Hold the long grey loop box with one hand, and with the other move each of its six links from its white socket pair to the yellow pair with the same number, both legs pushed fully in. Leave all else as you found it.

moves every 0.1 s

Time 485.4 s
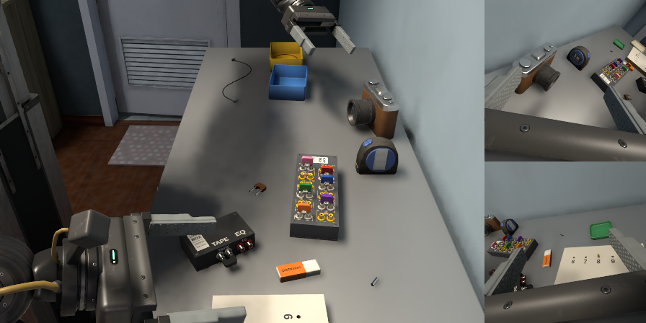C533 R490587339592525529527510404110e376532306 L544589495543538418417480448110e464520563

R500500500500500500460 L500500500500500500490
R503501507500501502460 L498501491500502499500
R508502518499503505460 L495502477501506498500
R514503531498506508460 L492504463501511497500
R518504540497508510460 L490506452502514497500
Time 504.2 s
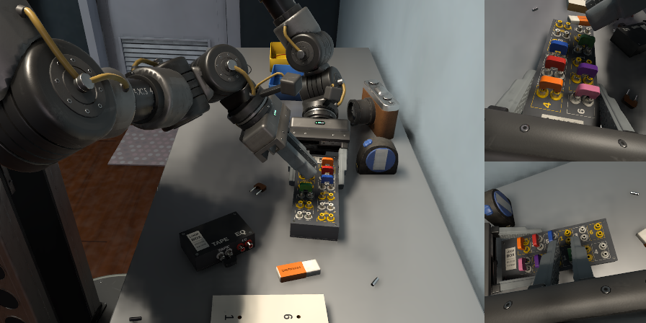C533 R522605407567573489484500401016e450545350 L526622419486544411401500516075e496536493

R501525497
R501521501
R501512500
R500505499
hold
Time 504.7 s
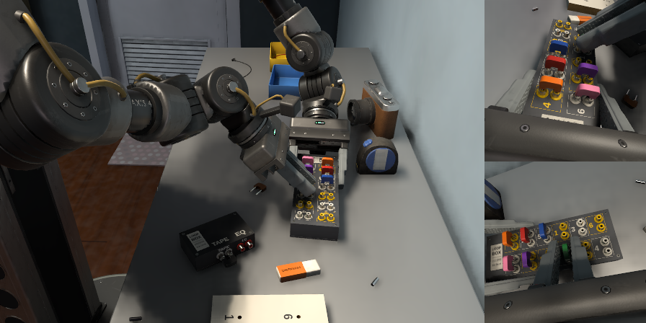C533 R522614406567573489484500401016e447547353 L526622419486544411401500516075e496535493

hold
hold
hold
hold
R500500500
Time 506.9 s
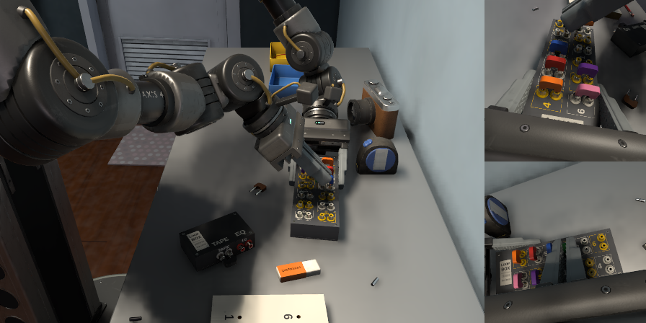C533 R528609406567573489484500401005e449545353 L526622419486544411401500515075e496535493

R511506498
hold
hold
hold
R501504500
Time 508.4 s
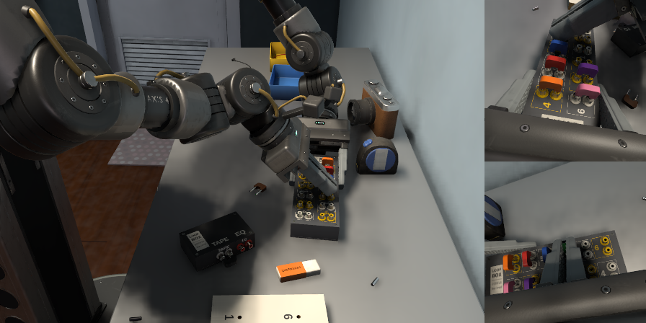C533 R531614405568573489484500401005e449546356 L526622419486544412401500515075e496536493

R501499500
hold
hold
R501499500500500500511
hold
R501500500
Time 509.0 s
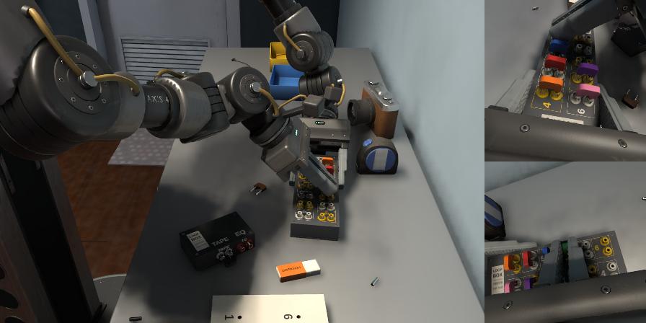C533 R531613405568573489484500401016e450546355 L526622419486545412401500515075e496535493

hold
R501496499
R501487499 L499506500
R502479504
R503475512 L499505500
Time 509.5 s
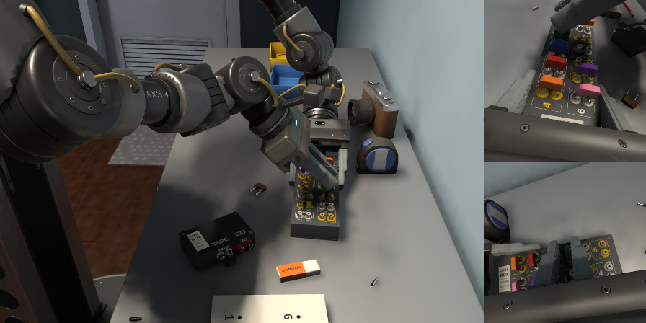C533 R531609405568573489484500401016e451545353 L526622419486545412401500515075e496535493

R504487516
R504511514500500501500
R502525509
R501525504
R500518501e494504511
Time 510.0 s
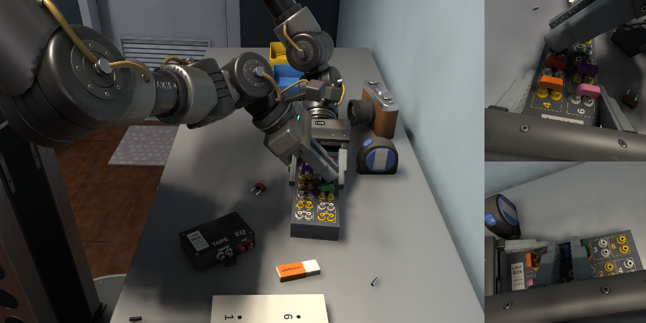C533 R532610411567573489484499401016e452545360 L526622419486545412401500515075e496535493

R500509500
hold
hold
R501501500500500500484
hold
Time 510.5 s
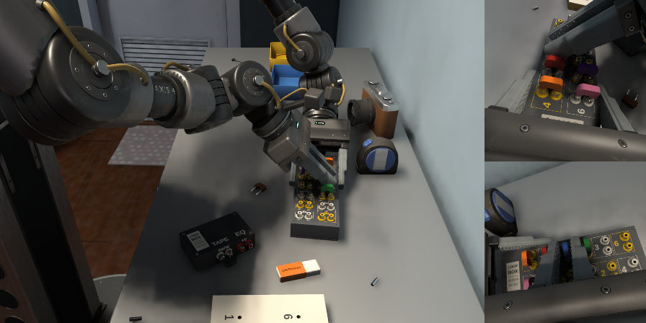C533 R532614412567573489484500401010e451546362 L526622419486545412401500515075e496535493

hold
R501500500
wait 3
R501498500
R501495500500500499500
R501489500
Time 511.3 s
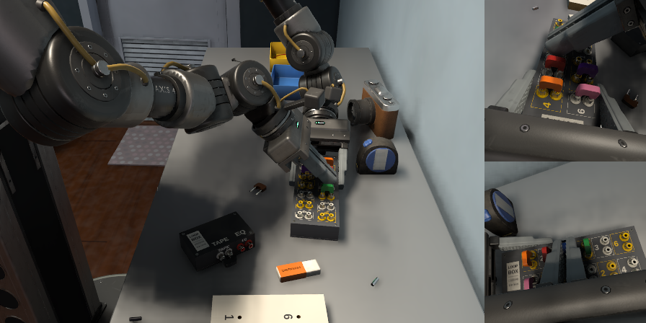C533 R532613412567573489484500401005e451546362 L526622419486545412401500515075e496535494

R500484500500500500500
R491487501
R483496502
R481503503
R484507502
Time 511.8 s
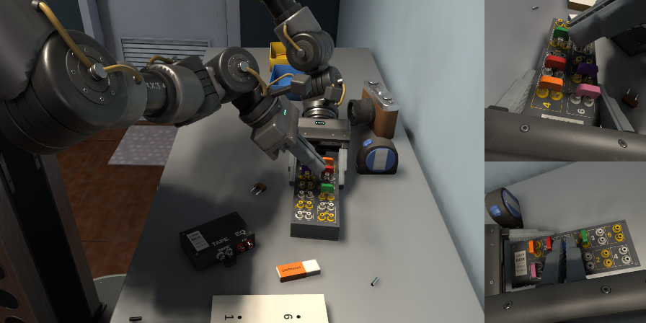C533 R526609413568573489484500401005e450546358 L526622419486545412401500516075e496535493

R491507501
R498503500
hold
hold
R501504500
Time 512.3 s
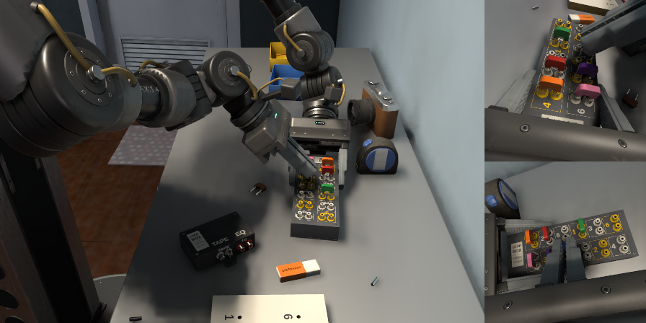C533 R523610413568573489484500401005e450546358 L526622419486545412401500516075e496535493

R501507500
R501508500
R501510500501500501500
R502511499 L499505500
R502512499
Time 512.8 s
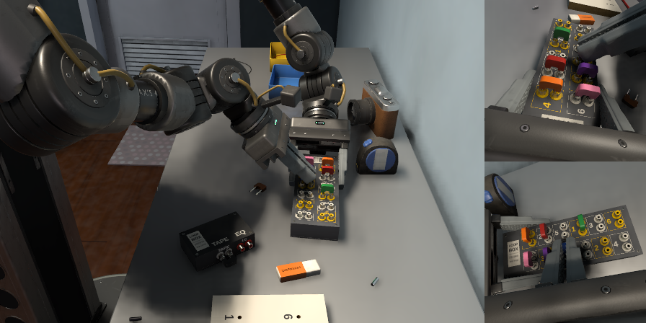C533 R523613413567573490484500401005e449547359 L526622419486545412401500516075e496535493

R502511499
hold
R501504500
R501500500500499500500
R501499500
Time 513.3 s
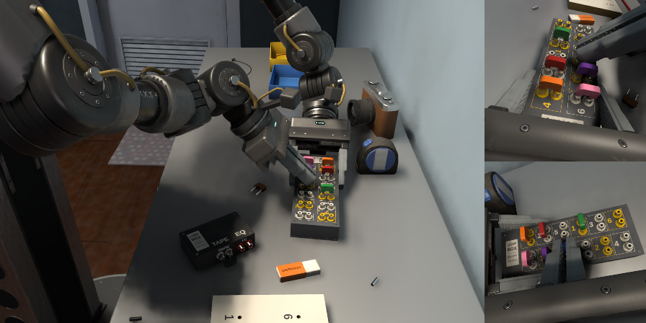C533 R523614413568573490485500401005e449547359 L526622419486545412401500516075e496535493

R501499500500500500500
hold
hold
R501499500500500500511
hold
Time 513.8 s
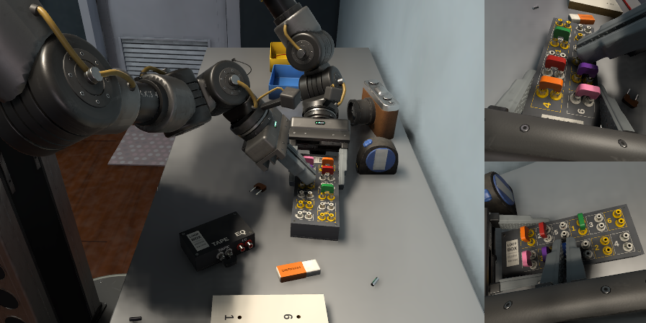C533 R523614413568573489484500401011e449547359 L526622419486545412401500516074e496535494

hold
hold
R500496499
R501486499500500501500
R504483501
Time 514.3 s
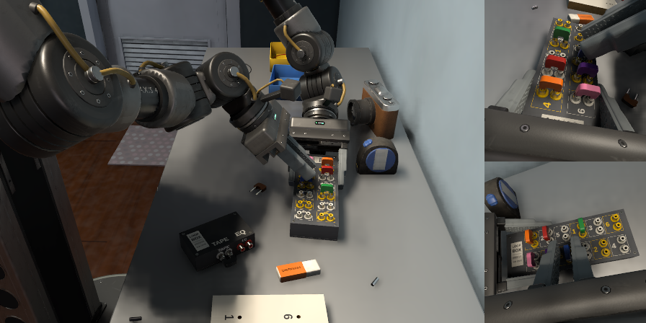C533 R523609413567573490485500401016e449546357 L526622419486545412401500516075e496535493

R509488503 L500505500501499500500
R515494508
R522498512
R521503511
R515507508
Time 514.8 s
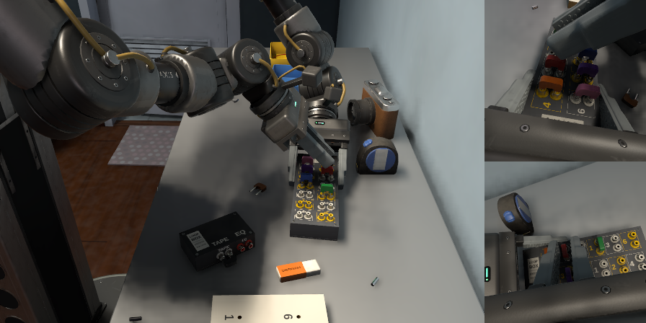C533 R532608418567573489484500401016e453544363 L526622419486545412401500516075e496535494

R508512504
R503517501
R501516500e494503509
R500509499
hold
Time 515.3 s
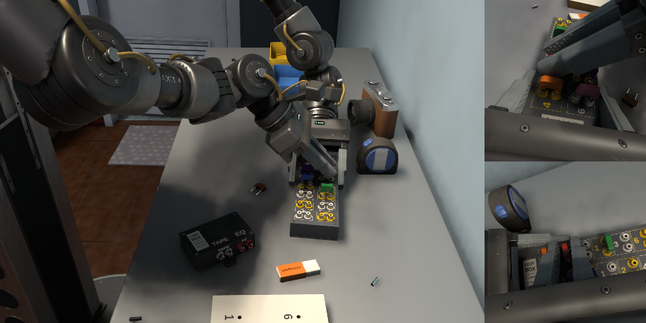C533 R533614418567573489484500401016e452545369 L526622419486546412401500516075e496535494

hold
R501501500500500500484
hold
hold
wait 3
R501498500
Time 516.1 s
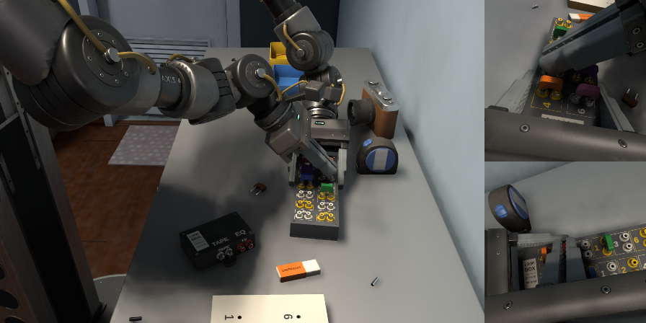C533 R533614418567573489484500401005e452545369 L526622419486546412401500515075e496535494

R500495500500500499500
R501488500500500500500
R501482499
R498480496
R494485489
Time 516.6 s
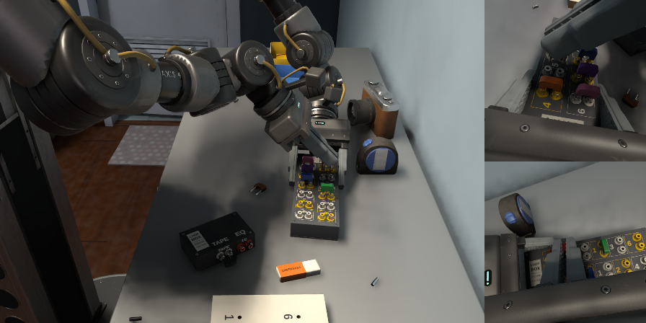C533 R532607418568573490485500401005e453544364 L526622419486546412401500515075e496535494

R488490479
R482496469
R479502464
R481507466e485502468
R487514477
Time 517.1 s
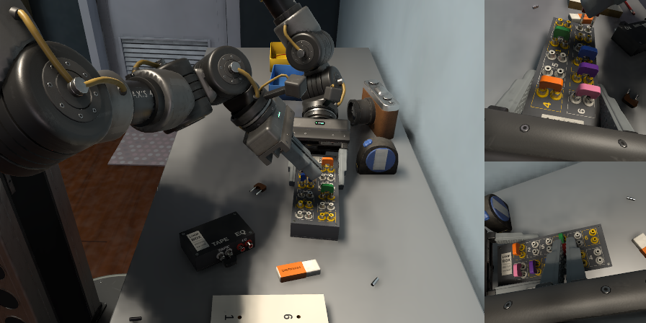C533 R523605402567573490485500401005e448545346 L526622419486546412401500515075e496535494

R494517490
R499512497
hold
hold
hold
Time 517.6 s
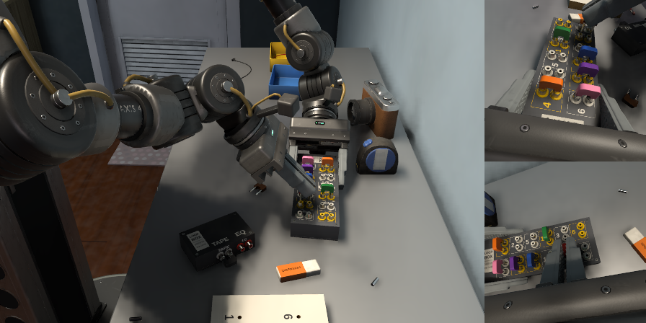C533 R521610400567573489484500401005e446546345 L526622419486546412401500515075e496535494

R501504500
R502507501
R502509501
R501509500
R501511499500499501500
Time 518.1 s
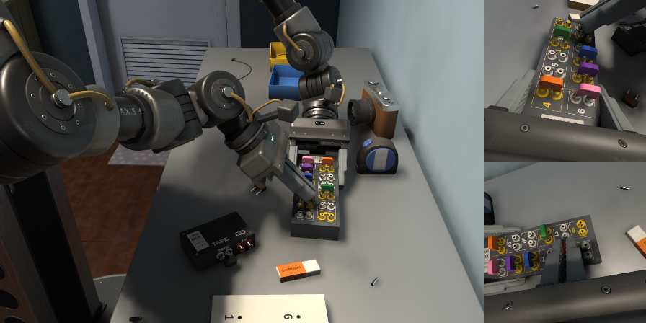C533 R521612400568573489484500401005e445546347 L526622419486545412401500515075e496535493

R502512499
R502511499
hold
R501504499
R501500500500500500500
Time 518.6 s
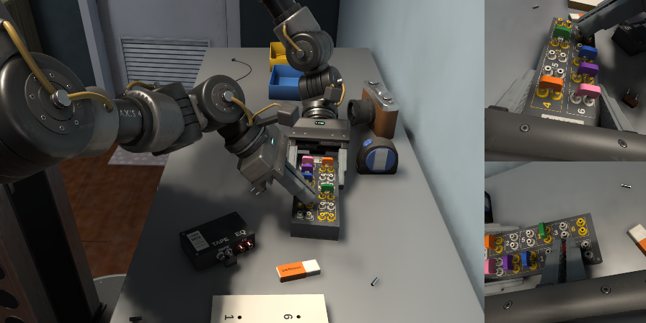C533 R521614400568573490485500401005e445547347 L526622419486545412401500515075e496535493

R501499500
L499504500
hold
hold
R501499500500500500511
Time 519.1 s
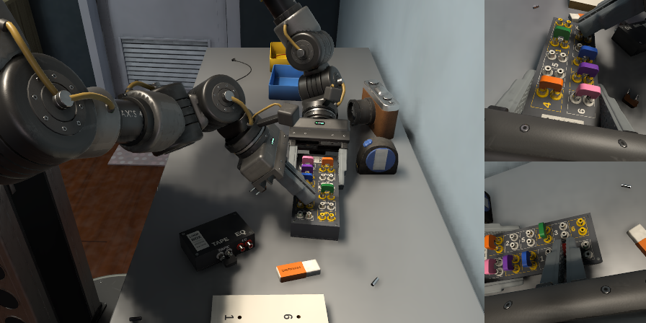C533 R521614400568573489485500401005e445547347 L526622419487546412401500515075e496535494

hold
hold
hold
R500499499
R500491499
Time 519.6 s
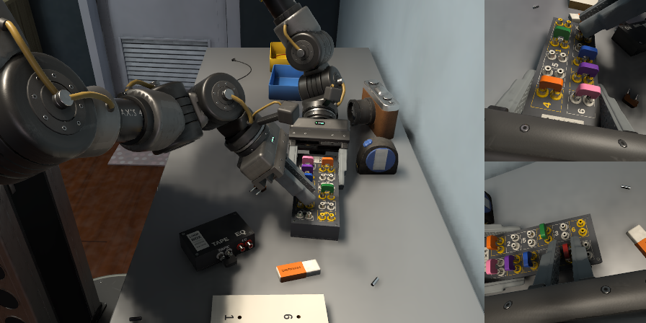C533 R521612400568573489485500401016e445546347 L526622419487546412401500515075e496535494

R500483500
R501480503
R502483509 L499505500
R504488520
R506493531
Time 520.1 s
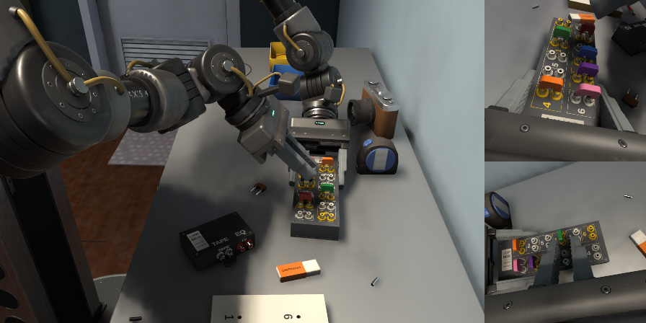C533 R522604404568573490485500401016e449544347 L526622419486545412401500515075e496535494

R507497536
R506500537
R506505536
R506509534e499502538
R504513522
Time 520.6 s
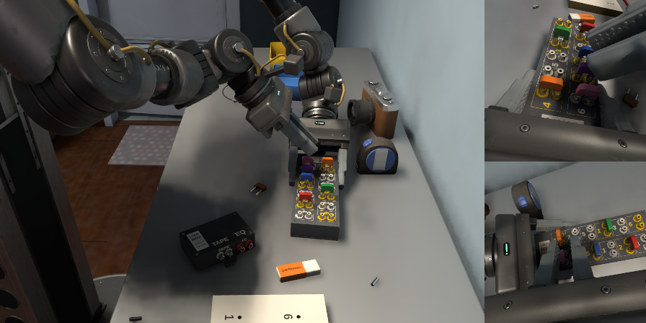C533 R525605423568573489485500401016e453545366 L526622419486546412401500515075e496535494

R501516510
R500519502
R501520499
R501513499
hold
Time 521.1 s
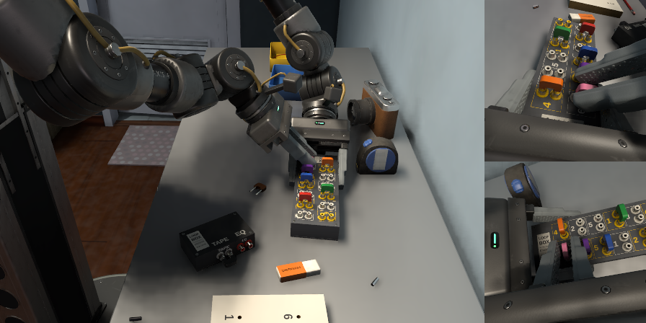C533 R525614426568573489485500401016e450546373 L526622419486546412401500515075e496535494

hold
hold
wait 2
R501500500500500501484
hold
R501501500
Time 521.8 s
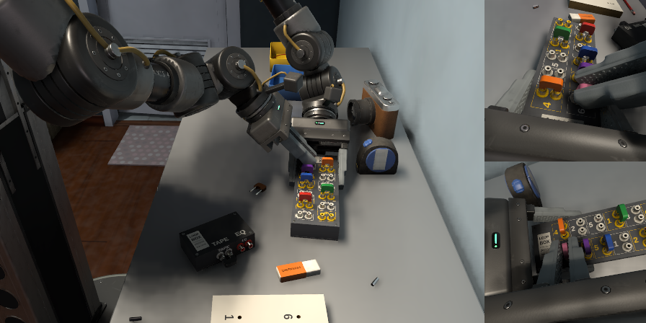C533 R525614426567573489485500401006e450546373 L526622419486546412401500515075e496535494

hold
hold
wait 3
R500498500500500499500
R500495500
R501488500
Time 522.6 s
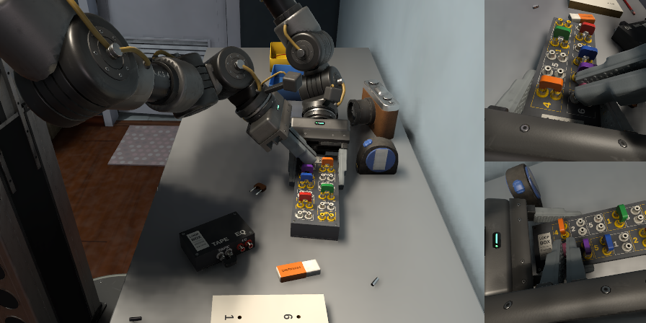C533 R525613426568573489485500401005e450546372 L526622419486546412401500515075e496535494

R501482499
R501478496
R502481489500500501500
R505485474
R506491459
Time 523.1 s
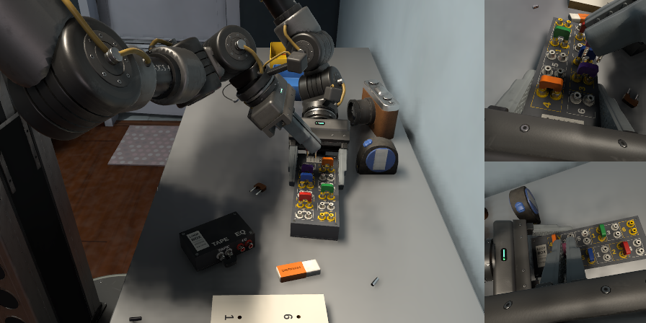C533 R526603419567573489485500401005e453544363 L526622419486545412401500515075e496535494

R506496451e490502458
R506501451
R506507453
R506512457
R504517471
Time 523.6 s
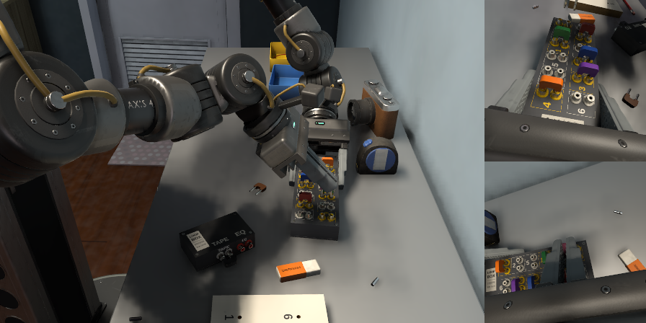C533 R529605394567573489484500401005e447545343 L526622419486545412401500515075e496535494

R502519486
R501514496
hold
hold
hold
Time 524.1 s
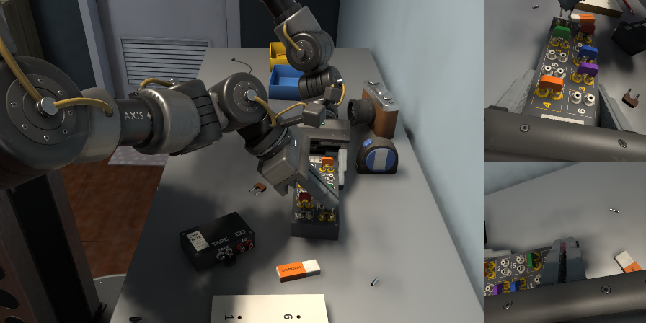C533 R529610392567573489485500401005e445546343 L526622419486545412401500515075e496535494

R501503500
R501506500
R501509500
R501510500
R501512500
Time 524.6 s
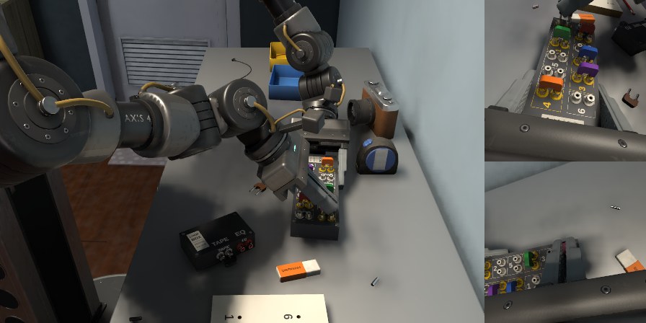C533 R529612392567573489484500401005e445546344 L526622419486545412401500515075e496535493

R502512500
R502511500
hold
R501504500
R500500500
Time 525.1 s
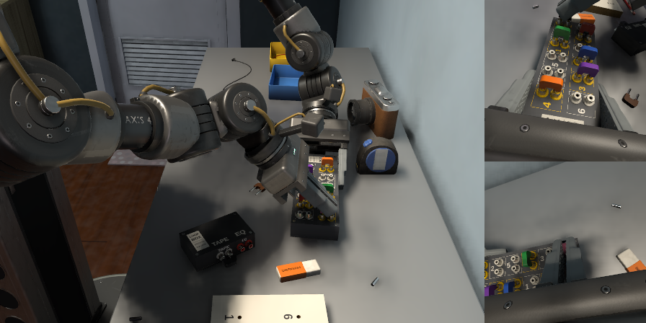C533 R529614392568573489484500401005e445546345 L526622419486545412401500515075e496535494

R500499500
hold
hold
R500499500500499500511
hold
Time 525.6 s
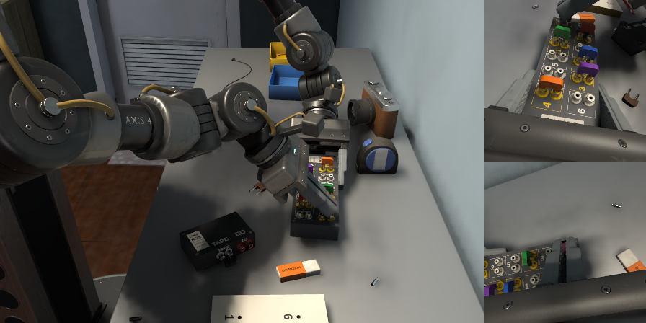C533 R529614392567573490485500401005e445546344 L526622419486546412401500515075e496535494

R500499500500500500500
hold
R501496499 L500503500
R502487500 L500501500
R501478500 L500500500500500500525
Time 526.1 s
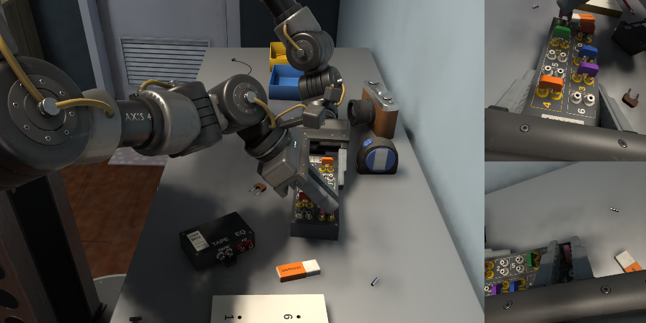C533 R529610392567573489485500401016e445546343 L526622419486546412401500515075e496535495

R497472500e500496489
R492469499500500500534
R487468498
R480469497500500499500 L501495503
R474472496 L502487509
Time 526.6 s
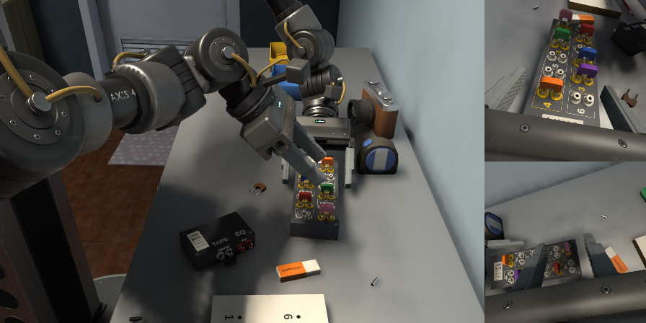C533 R523594392568573490485500401049e447541334 L527622419486546412401500515100e497535496

R474479496 L503477517
R477485498 L503470524
R481490499 L504468529
R486494498 L504469531
R492498498 L504473528
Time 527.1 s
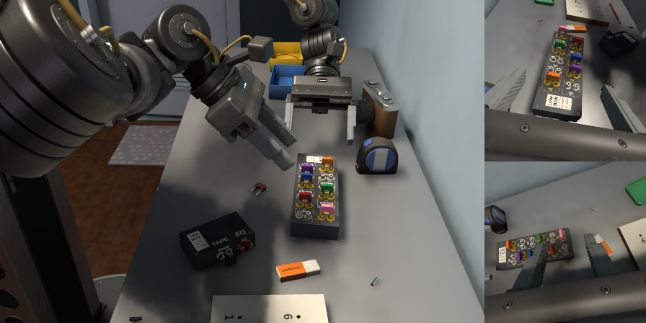C533 R511586390568573490485500401050e460529327 L529605434487546412401500515100e501526520

L503480522
L501489513
L501495505
L501499501
R500500500
